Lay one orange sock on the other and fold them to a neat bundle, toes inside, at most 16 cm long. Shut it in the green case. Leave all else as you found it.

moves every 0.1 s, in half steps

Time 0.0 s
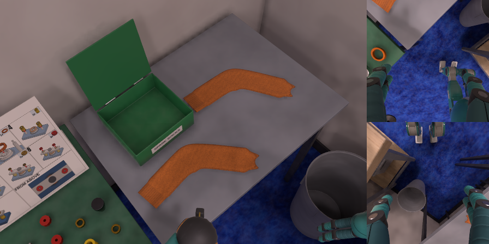C561 R588711289499600499401499512126t500425646i512574647m488574647e654686276 L498717280500600499599500488126t500575645i512426647m488426647e453657220

hold
B503501502
B511504506
B521507511
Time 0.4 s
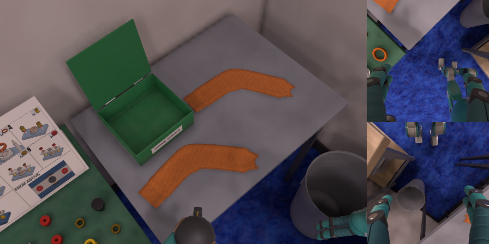C561 R587711292499600500401499510126t500425646i512574647m488574647e652686278 L496716281500600500599500489126t500575645i512426647m488426647e453657221

B532511516
B541515521
B548518526
B554520529
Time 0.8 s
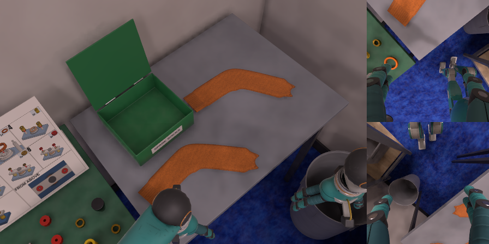C561 R576711309499600500400499505126t500425646i512574647m488574647e642686300 L487717293500600500600500495126t500575645i512426647m488426647e446657230

B559521531
B561522532
B561523533
B559523532
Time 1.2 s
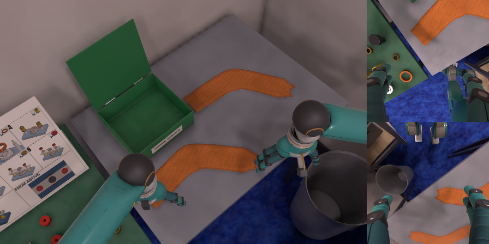C561 R554711339499600499400499494126t500425646i512574647m488574647e623686333 L466717314500600499600500506126t500575645i512426647m488426647e435657245

B556521531
B552519528
B545516524
B537513519
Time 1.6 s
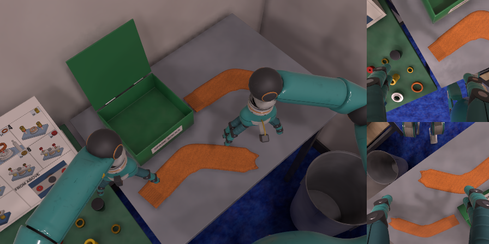C561 R535712360500600499401499485126t500425646i512574647m488574647e603686361 L450717327501600499599499514126t500575645i512426647m488426647e423657256

B528510515
B518506510
B507503504
hold
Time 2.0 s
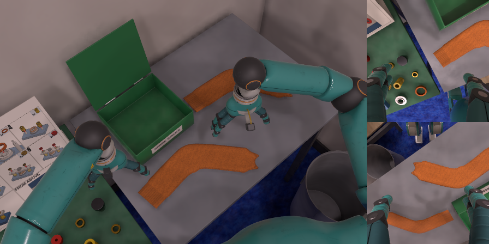C561 R529712365500600499401499483126t500425646i512574647m488574647e595686371 L445717331501600499599499517126t500575645i512426647m488426647e419657260

hold
hold
hold
hold
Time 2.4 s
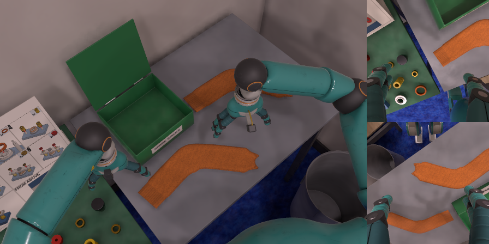C561 R529711365499600499401499483126t500425646i512574647m488574647e596686370 L445717330501600499599500516126t500575645i512426647m488426647e419657260

hold
hold
Le492510503
Le479530509
Le471544512
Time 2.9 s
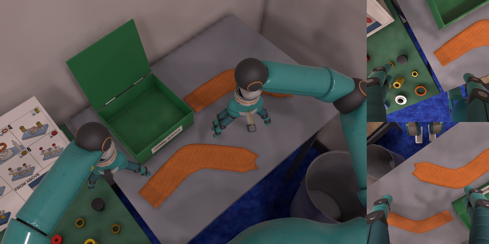C561 R529711365499600499401499483126t500425646i512574647m488574647e596686370 L445717330501600500599499516126t500575645i512426647m488426647e417660261

Le473544512
Le479536513
Le485528512
Le487524510
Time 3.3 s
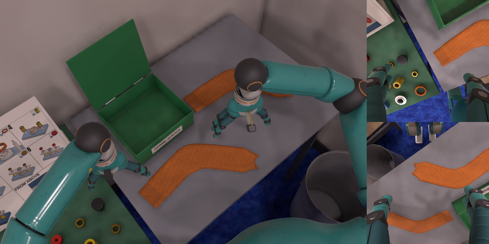C561 R529711365499600499401499483126t500425646i512574647m488574647e596686370 L445717330501600500599500516126t500575645i512426647m488426647e412667263

Le491518509
Le493514505
L500502498e493516505
Le495512505
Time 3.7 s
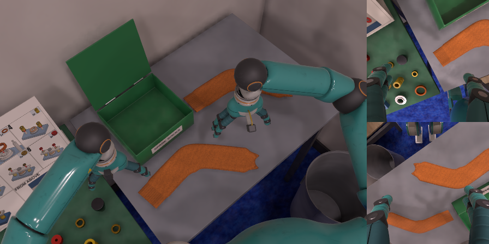C561 R529711365499600499401499483126t500425646i512574647m488574647e596686370 L445717330500600500599500516126t500575645i512426647m488426647e411671265

hold
Le497508504
hold
hold
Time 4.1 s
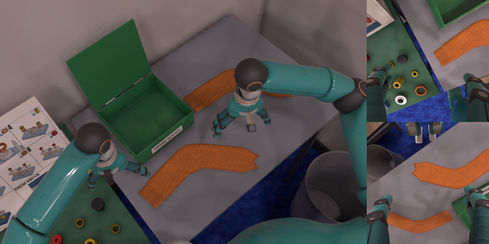C561 R529711365499600499401499483126t500425646i512574647m488574647e596686370 L445717330500600500599500516126t500575645i512426647m488426647e410673266

Le496508503
hold
hold
L500502500e496506503
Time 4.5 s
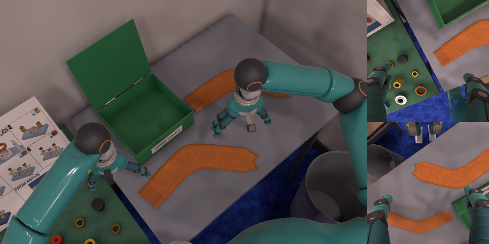C561 R529711365499600499401499483126t500425646i512574647m488574647e596686370 L445717330500600499599500516126t500575645i512426647m488426647e410674266

Le497508504
L500500500500500498500
hold
R505502505t500507500i500493500m500493500 L505500507500502500500t500492500i500508500m500508500
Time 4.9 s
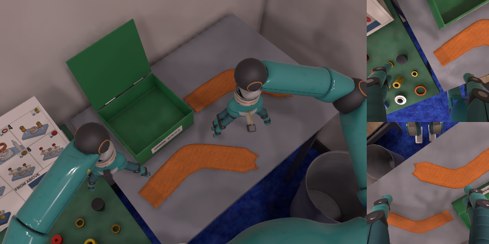C561 R529711365499600499401499483126t500425646i512574647m488574647e596686370 L445717330501600499599499516126t500575645i512426647m488426647e409675266

R512504517500504500500t500512500i500488500m500488500e522486499 L515500522500508500500t500488500i500512500m500512500
R522506531500508500500t500511500i500489500m500489500e536474497 L528502543500514500500t500489500i500511500m500511500
R535508548500512500500t500509499i500490499m500490499e550470495 L541502563500522502500t500491500i500511500m500511500e510480575
R542512557500514502500t500507500i500489500m500489500e558470492 L548502576502528502500t500493500i500511500m500511500
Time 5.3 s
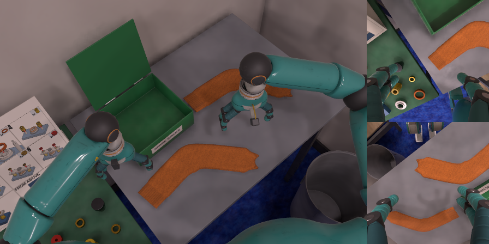C561 R534713371500600499401500488106t500438646i512561647m488561647e603682370 L450718338501600499600499506106t500562646i512439647m488439647e410673277

R547514562500514502500t500506500i500489500m500489500e559468488 L554500586502530502500t500494500i500511500m500511500
R547512562500514500500t500506500i500488500m500488500e549470488 L556504587500530502500t500494500i500511500m500511500
R547512562502516500500t500507500i500489500m500489500e541478489 L556502585500530500500t500494500i500511500m500511500
R547508562502514502500t500507500i500489500m500489500e537488491 L554500586502532500500t500493500i500511500m500511500
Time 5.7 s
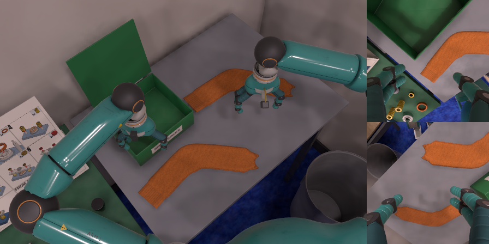C561 R543715385499600500400499500084t500446646i512547647m488547647e614676367 L462718358500600499599500483085t500555646i512453647m488453647e417668299

R549514562500514500500t500508500i500488500m500488500e528506496 L553506584502532500500t500492500i500511500m500511500
R547514562500514500500t500508500i500488500m500488500e522508497 L555504584502530500500t500491500i500512500m500512500
R545514563502516500500t500509500i500488500m500488500 L555502584502530502500t500491500i500512500m500512500
R546512560502516500500t500509500i500495500m500495500 L553502584502530502500t500491500i500512500m500512500
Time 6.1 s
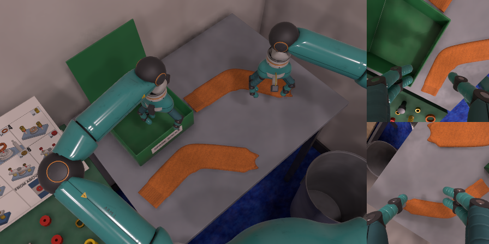C561 R553718399499600500401499511061t500455646i512533647m488533647e619677367 L474719376499600500592501460062t500545646i512466647m488466647e428667318

R546514560502514500500t500509500i500495500m500495500 L553502584502530500500t500491500i500506500m500506500
R545514563502514500500t500512500 L554504586502530500500t500489500i500506500m500506500
R544512561502514502500t500502499i500497499m500497499 L553504584502530502500t500488500i500504500m500504500
R546512560502514500500t500513497i500488497m500488497 L553502584502530502500t500495499i500502499m500502499e586500555
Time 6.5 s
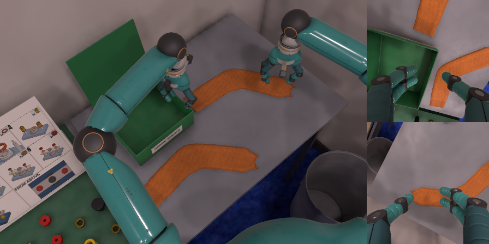C561 R563721412498600500402498522046t500466646i512529647m488529647e621680367 L486719395499600500580501440041t500533646i512474647m488474647e444669334

R546512560500516500500t500505500i500499500m500499500 L555502584502530500500t500492498i500508498m500508498
R544518559502514500500t500512498i500493499m500493499 L553510580504530499500t500496500i500501500m500501500
R542530555502512500500t500499501i500505501m500505501 L546528575502528502500t500493498i500504499m500504499
R532540544502510500500 L536544562502522502500t500485495i500510497m500510497
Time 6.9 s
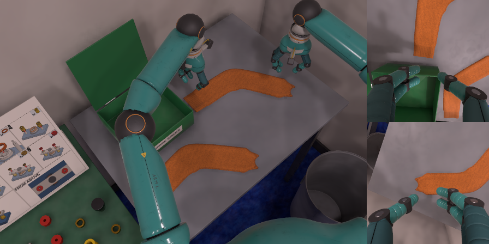C561 R572726425498600500405498532031t500475644i512523646m488523646e619682368 L497722413499600501565502424031t500526645i512478646m488478646e466673345

R520550530502508500500 L526564541502514502500t500499500i500498500m500498500
R510550515 L511568523t500503502
R503540506 L503556510502502500500i500493502m500493502
R500526500 L500536502
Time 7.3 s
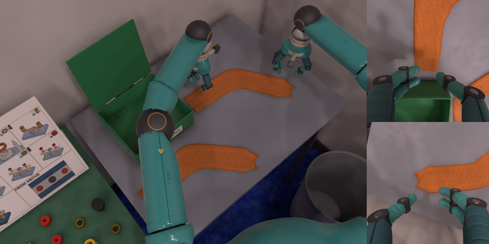C561 R575736430498600501407498536040t500471645i512528646m488528646e619687369 L501736419498600502559502419029t500524645i512477646m488477646e473681349

hold
hold
R500500500 L500500500
hold
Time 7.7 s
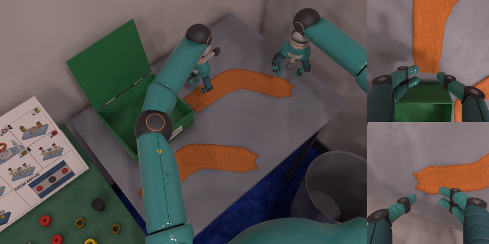C561 R575738430498600501407497536040t500471645i512528646m488528646e619688369 L501738419499600502559503419031t500525645i512477646m488477646e472682349

R500508500 L500510500
R496526499 L500526500
R492544497e504514499 L502546500
R490558497e499520504 L502560500
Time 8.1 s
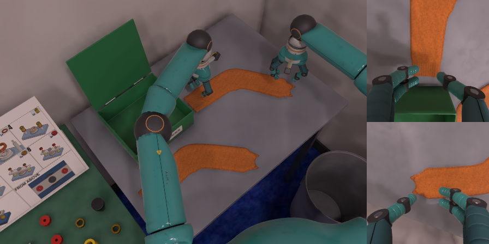C561 R574745429498600501407498536040t500471645i512528646m488528646e620690369 L501745419499600502559502419031t500525645i512477646m488477646e471685349

R492560497e499526504 L502564498
R494554497 L502556500
R498546498 L500548500500502500500
R498536500 L500536500
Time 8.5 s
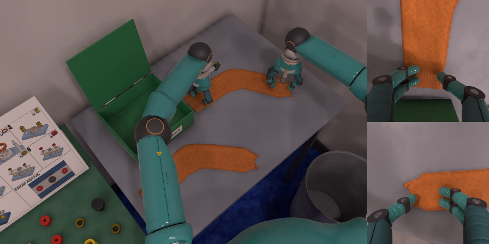C561 R573755429498600501407497536040t500471645i512528646m488528646e620696369 L501756419499600502559502419031t500525645i512477646m488477646e470691350

R500526500 L500526500
R500514500 L500512500
hold
R500510500 Lt500501500
Ri500500501
R498508500t500504501i500496501m500496501 Lt500496500i500504500m500504500
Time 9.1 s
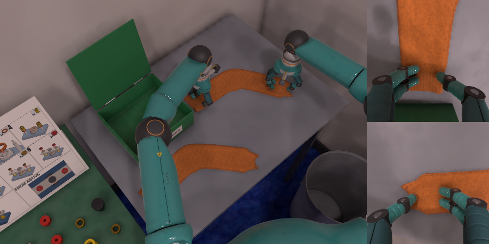C561 R573757429498600501407497536040t500471645i512528646m488528646e619697369 L501758418499600502558502419030t500524645i512476646m488476646e470692350

R496508501
R496506503t500504500i500495500m500495500 Li500504500m500504500
R494508503t500505500i500495500m500494500 Lt500497500i500504500m500504500
R494508503t500505500i500495500m500494500 Lt500497500i500504500m500504500
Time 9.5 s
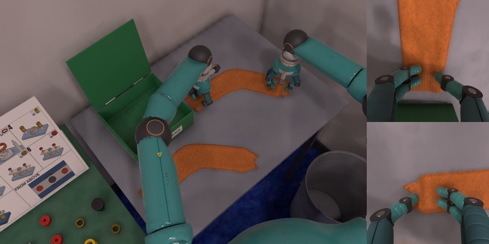C561 R572757429498600501407497536031t500475645i512523646m488523647e618697370 L501758418499600502558502419022t500520645i512481646m488481646e470692350

R494506503t500505500i500495500m500495500 Lt500497501i500504500m500504500
R496506503t500505500i500495500m500495500 Lt500497501i500504500m500504500
R496506503t500505500i500495500m500495500 Lt500497501i500504501m500504501
R494506503t500504500i500496500m500495500 Lt500496500i500504500m500504500
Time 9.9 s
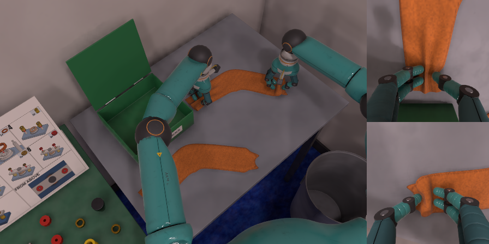C561 R570757430497600501407497536018t500482645i512517646m488517647e617697370 L501758418499600502558503419013t500516645i512485646m488485646e470692350

R494506503t500504500i500496500m500495500 Lt500496500i500505500m500505500
R494506503t500504500i500496500m500495500 Lt500496500i500505500m500505500
R494506503t500504500m500495500 Lt500496500i500505500m500505500
R496506503t500504501i500497501m500495500 Lt500496500i500505500m500505500
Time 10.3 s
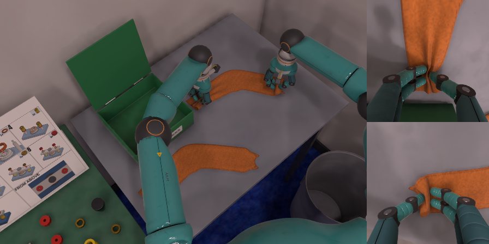C561 R569757430497600501407497536008t500487645i512512646m488511646e615697370 L501758418499600502559503419004t500511645i512490647m488490647e470692350

R496506503t500504501i500497501m500495500 Lt500496500i500505500m500505500
R494506503t500504500i500497500m500495500 Lt500496500i500505500m500505500
R494506503t500505500i500496500m500495500 Lt500495500i500506500m500505500
R496506503t500505500i500496500m500495500 Lt500499500i500506500m500506500
